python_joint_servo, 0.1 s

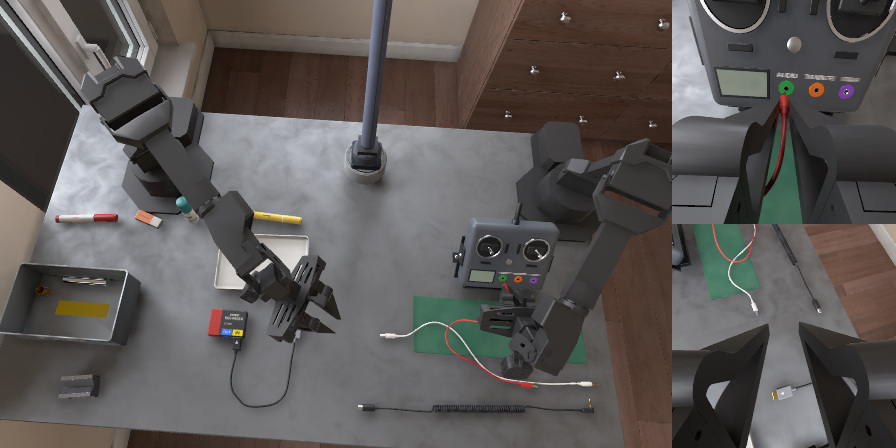R joints 44 14 91 25 36 133, 420 -53 176, 28 62 -73, 95 -29 12, 25. L joints 24 25 95 17 104 21, 317 294 86, -73 0 -69, 0 100 1, 7. Camera 579 -45 999, -39 -1 -92, -7 100 1
right.servo_j([0.766, 0.243, 1.596, 0.433, 0.637, 2.327])
right.gripper.move(0.025)
left.servo_j([0.411, 0.439, 1.651, 0.302, 1.815, 0.370])
left.gripper.move(0.007)

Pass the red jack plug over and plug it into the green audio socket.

left.servo_j([0.413, 0.436, 1.659, 0.302, 1.809, 0.370])
left.gripper.move(0.002)
